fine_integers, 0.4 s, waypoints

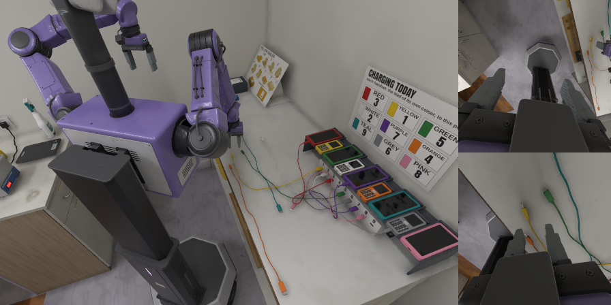R 436 -178 92, 0 0 -100, 30 -95 0, 36. L 387 173 487, 0 0 -100, 0 -100 0, 94. Base. Camera -364 -493 828, 68 30 -67, 33 -94 -9
43574,-17790,9246,30994,4826,-13,3576,38740,17311,48734,31410,26,12,9400,0,0,0

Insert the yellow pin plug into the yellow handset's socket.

43704,-16449,5916,30504,7429,-29,3576,38765,17254,48742,31408,21,8,9400,7,0,2
